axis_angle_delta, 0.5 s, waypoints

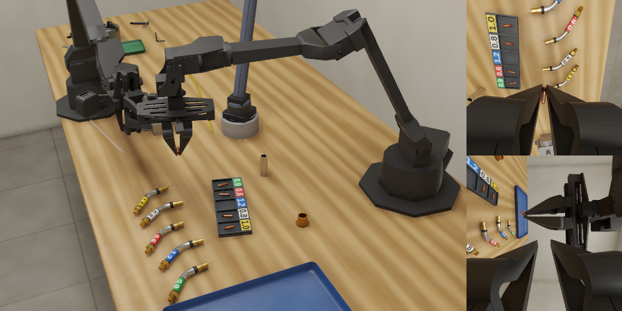R 346 -20 194, 51 85 -8, -2 10 99, 17. L 358 65 158, -6 -11 -99, 62 -78 5, 5. Camera 1176 711 789, -72 -45 -53, -51 86 -5

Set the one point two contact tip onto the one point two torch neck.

right position: 0.0 0.0 0.0; gripper: 1.7
left position: 1.4 -2.2 3.1; rotation: -0.05 0.19 0.98 20.2; gripper: 0.0
